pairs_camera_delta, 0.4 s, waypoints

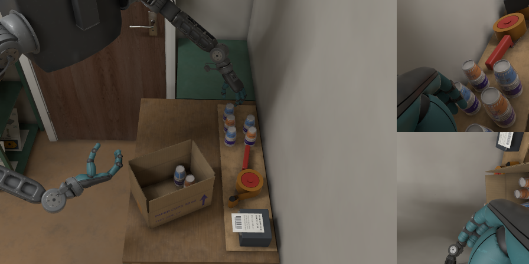R -290 59 1272, 25 -94 23, 86 33 38, 53, tips 15 13 124, 21 81 126, 4 81 125, -12 81 122. L 145 -145 1792, -8 67 74, -76 -52 40, 56, tips 15 -12 124, 21 -82 126, 4 -83 125, -13 -83 122. Base. Camera 1398, 5 -65 -76

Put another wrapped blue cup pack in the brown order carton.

R: position x=+0 y=+0 z=+0 grip=+1 thumb thumb_x=+0 thumb_y=+0 thumb_z=+0 index index_x=+0 index_y=+0 index_z=-1 middle middle_x=+0 middle_y=+0 middle_z=+0 ring ring_x=+0 ring_y=+0 ring_z=+0 | L: position x=-2 y=+24 z=+27 rotation rx=+0.0 ry=+0.1 rz=+0.1 grip=-1 thumb thumb_x=+0 thumb_y=+0 thumb_z=+0 index index_x=+0 index_y=+0 index_z=+0 middle middle_x=+0 middle_y=+0 middle_z=+0 ring ring_x=+0 ring_y=+0 ring_z=+0 | base forward=+0 left=+0 turn_left=+0.0
